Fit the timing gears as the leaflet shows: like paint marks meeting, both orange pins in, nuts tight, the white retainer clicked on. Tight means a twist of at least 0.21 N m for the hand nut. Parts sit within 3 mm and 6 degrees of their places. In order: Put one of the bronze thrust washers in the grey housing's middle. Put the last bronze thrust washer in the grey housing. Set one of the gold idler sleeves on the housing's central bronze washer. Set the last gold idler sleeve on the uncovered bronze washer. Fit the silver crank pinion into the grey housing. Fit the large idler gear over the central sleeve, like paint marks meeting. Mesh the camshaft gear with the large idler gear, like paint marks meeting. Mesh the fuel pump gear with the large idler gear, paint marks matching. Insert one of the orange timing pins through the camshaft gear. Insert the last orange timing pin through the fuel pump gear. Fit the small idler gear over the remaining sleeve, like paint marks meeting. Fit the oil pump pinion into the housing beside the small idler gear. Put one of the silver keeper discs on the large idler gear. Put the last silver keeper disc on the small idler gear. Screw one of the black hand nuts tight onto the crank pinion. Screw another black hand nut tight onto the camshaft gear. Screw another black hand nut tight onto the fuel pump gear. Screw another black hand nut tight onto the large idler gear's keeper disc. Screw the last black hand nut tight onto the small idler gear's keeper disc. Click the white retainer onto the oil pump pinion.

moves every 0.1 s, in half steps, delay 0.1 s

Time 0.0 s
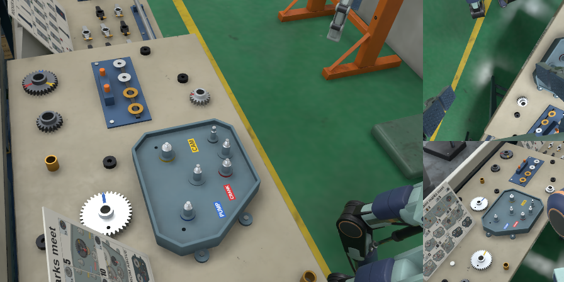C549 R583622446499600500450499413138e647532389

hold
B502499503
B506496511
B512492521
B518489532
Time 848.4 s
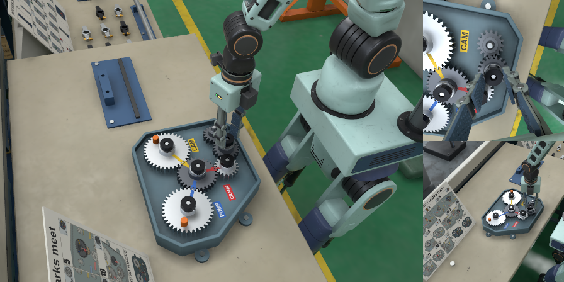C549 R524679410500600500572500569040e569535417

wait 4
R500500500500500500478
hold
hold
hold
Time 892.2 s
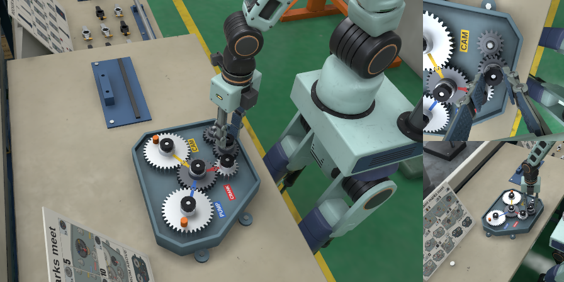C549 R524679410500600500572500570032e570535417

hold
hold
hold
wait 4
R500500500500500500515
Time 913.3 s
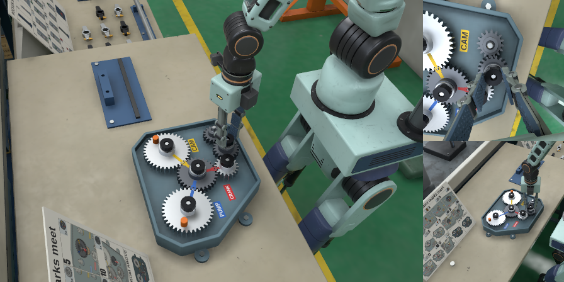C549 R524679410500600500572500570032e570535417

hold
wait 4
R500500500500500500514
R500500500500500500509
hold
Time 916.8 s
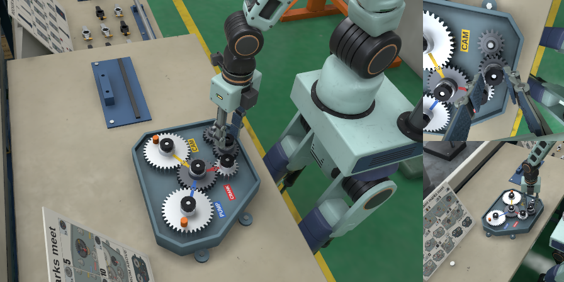C549 R524679410499600500572501570034e570535417

hold
hold
hold
hold
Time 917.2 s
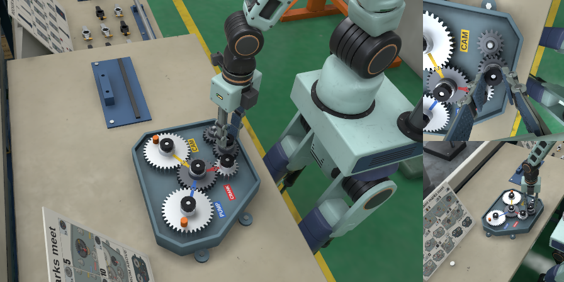C549 R524679410499600500572501570031e570535417

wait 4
R499498498500500500515
R499498498500500500509
hold
R501500502
hold
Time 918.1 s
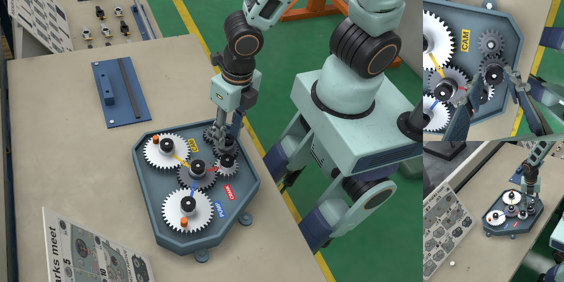C549 R523679410499600500572501570040e570534417

hold
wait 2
R500500500500500500478
hold
hold
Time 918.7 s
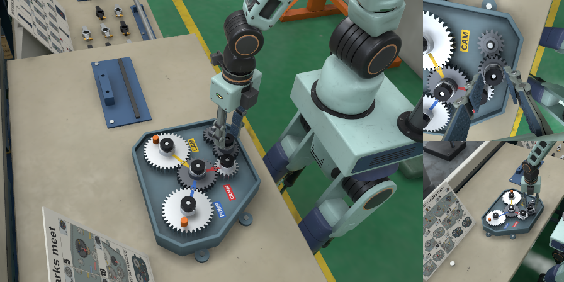C549 R524679410499600500572501570040e570534417

hold
hold
hold
hold
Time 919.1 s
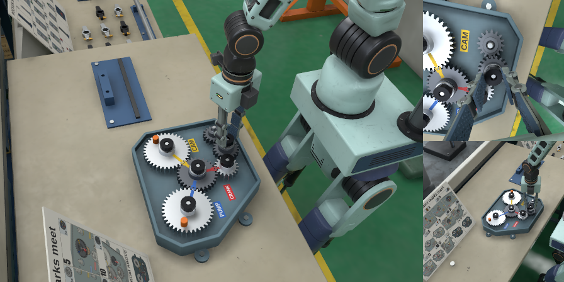C549 R524679410499600500572501570031e570534417

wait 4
R499500498500500500514
R499500498500500500509
hold
hold
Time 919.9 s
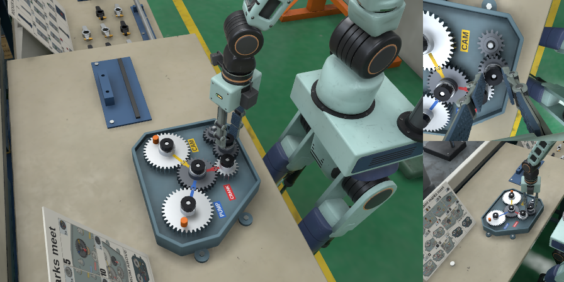C549 R523679410499600500572501570038e570535417

hold
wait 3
R501500502500500500478
hold
R500500500
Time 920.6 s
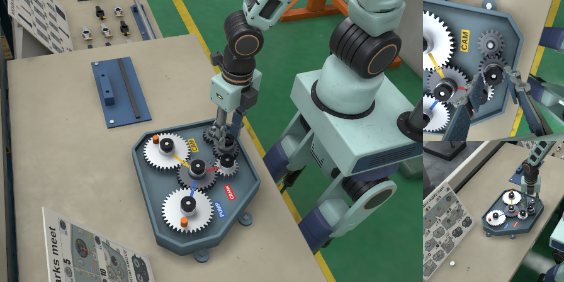C549 R524679410499600500572501570038e570534417

hold
hold
hold
hold
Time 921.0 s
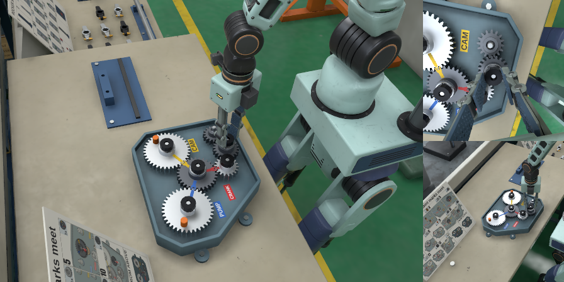C549 R524679410499600500572500570031e570534417

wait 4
R499500498500500500514
R499500498500500500509
hold
hold
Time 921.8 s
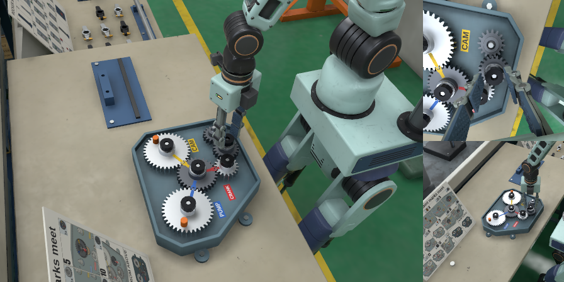C549 R523679410499600500572500570040e570535417

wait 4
R501500502500500500478
hold
R500500500
hold
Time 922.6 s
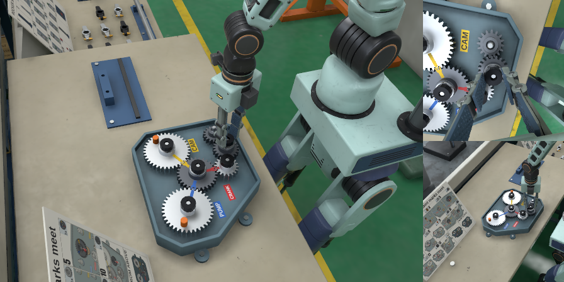C549 R524679410499600500572500570032e570534417

hold
hold
hold
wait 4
R499500498500500500514
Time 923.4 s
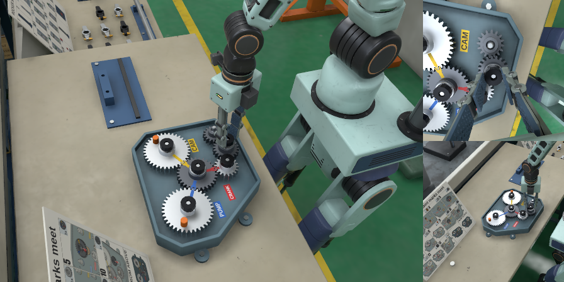C549 R524679410499600500572500570031e570534417

R499500498500500500509
hold
hold
hold
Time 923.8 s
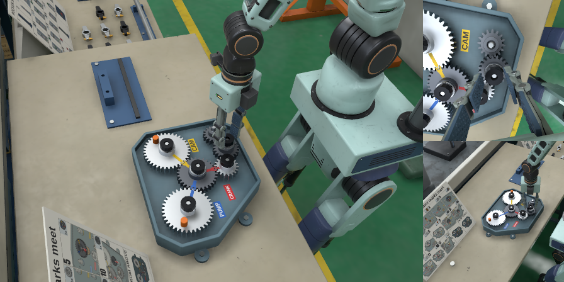C549 R524679410499600500572500570041e570535417

hold
hold
hold
R501500502500500500478
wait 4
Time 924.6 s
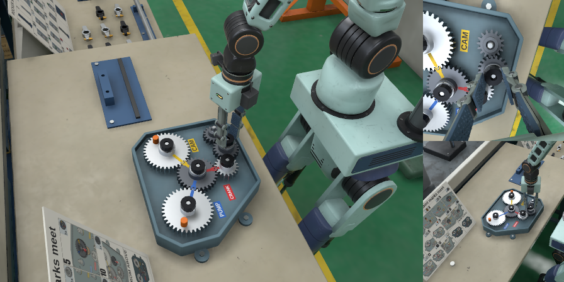C549 R524679410499600500572500570032e570534417

hold
hold
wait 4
R499500498500500500515
R499500498500500500509
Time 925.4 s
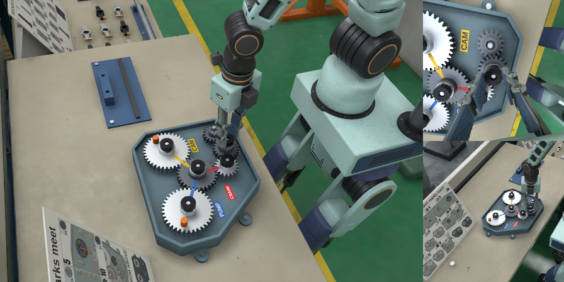C549 R524679410500600500572500570031e570534417

hold
hold
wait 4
R501500502500500500478
hold
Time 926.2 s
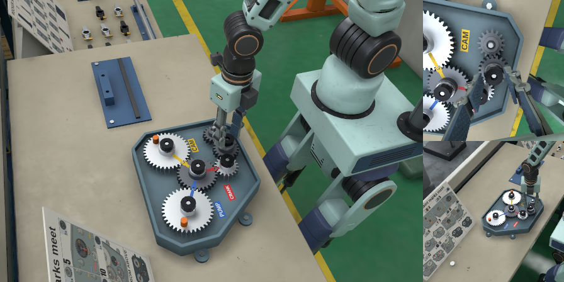C549 R524679410500600500572500570040e570535417

R500500500
hold
hold
hold
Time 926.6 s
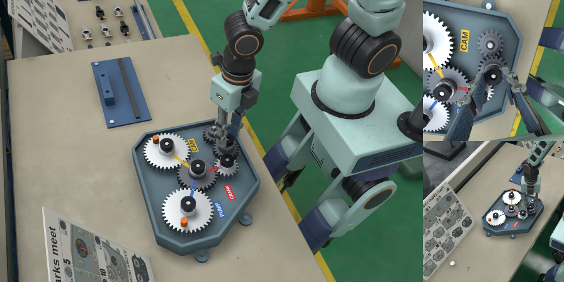C549 R524679410500600500572500570032e570535417

hold
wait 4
R500500500500500500514
R500500500500500500509
hold
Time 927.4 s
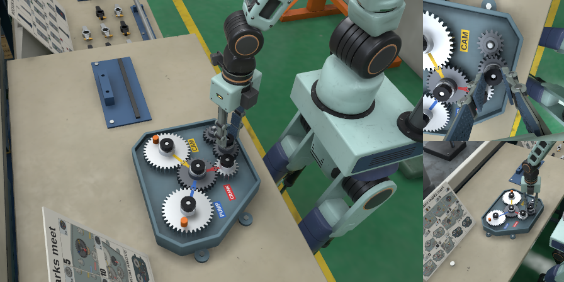C549 R524679410500600500572500570034e570535417

R500500500
hold
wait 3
R500500500500500500478
hold
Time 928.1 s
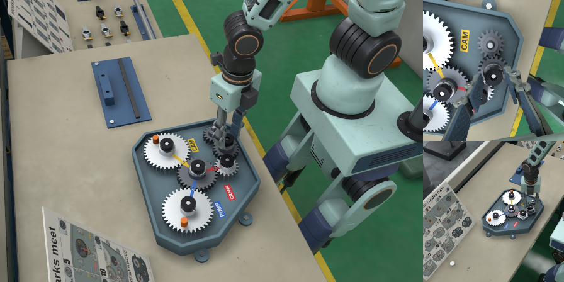C549 R524679410500600500572500570040e570535417

hold
hold
hold
hold
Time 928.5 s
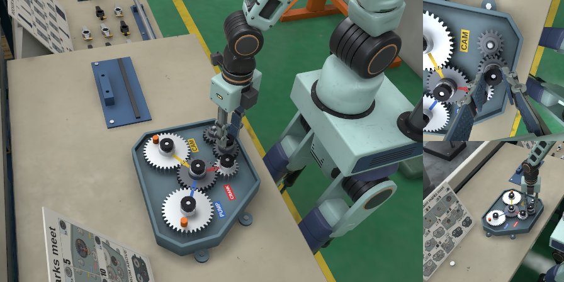C549 R524679410500600500572500570032e570535417

hold
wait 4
R500500500500500500515
R500500500500500500509
hold
